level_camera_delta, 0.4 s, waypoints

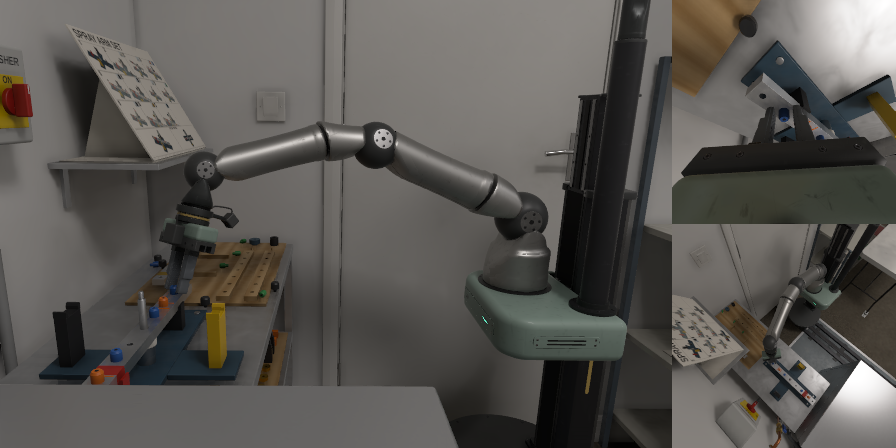R -298 321 853, -21 94 -27, 80 0 -60, 24. Base. Camera 403, 0 23 97, 100 -1 0

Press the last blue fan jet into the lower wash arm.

R500489500498500498500 B500500500
